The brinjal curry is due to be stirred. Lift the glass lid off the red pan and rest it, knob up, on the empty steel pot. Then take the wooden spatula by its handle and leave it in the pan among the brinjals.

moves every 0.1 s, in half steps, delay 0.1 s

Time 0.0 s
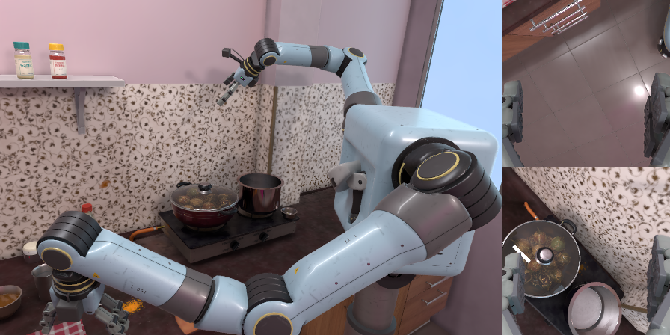C518 R478539574439567542517460590104e588507578 L435622381490596525599508507104e514597370

hold
R500494500 L500494500
R502482500e500482500 L500482500e500482500
R502466498e500470502 L500466500e502466500
R502452498e502454498 L502452500e500454500
R502446500e503440490 L502444500e498452500
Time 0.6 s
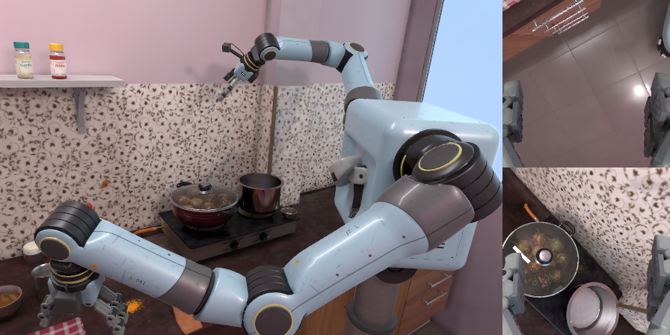C518 R479532574439567542517460590104e588500578 L435616381490596525599508507104e514591370

R500450500e503446494 L500450498e498456500
R500458500e500458500 L500460498e500458500
R500460500e500462502 L502462500e502460500
R500458500e500456500 L502456502e500458500
R502456500e500454498 L502454500e500456500
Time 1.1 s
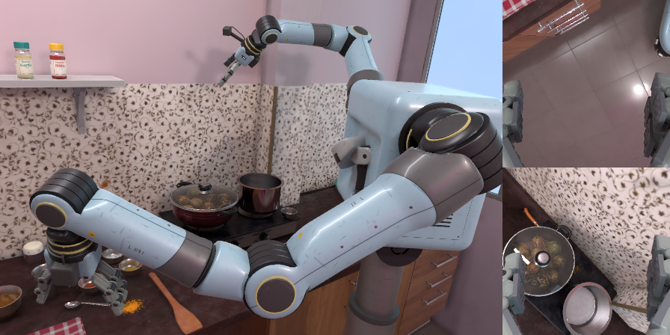C518 R478521574439567542517460590104e588489577 L435605381490596525599508507104e514581370

R502458498e500460502 L500460498e500458500
R500470498e497474510 L500470498e504462500
R500486500e497490510
hold
hold
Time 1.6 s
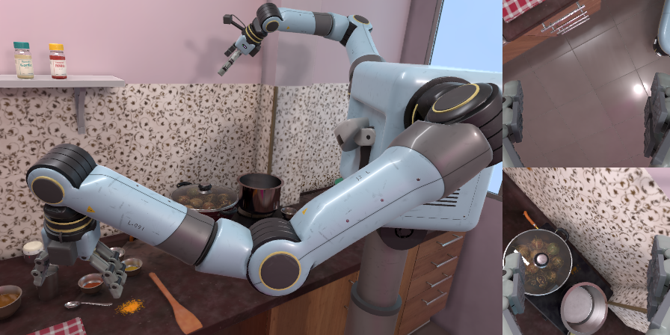C518 R478514574439567542517460590104e588481578 L435598381490596525599508507104e515572370

hold
hold
hold
R498502498498498500500
R493508489496494502500
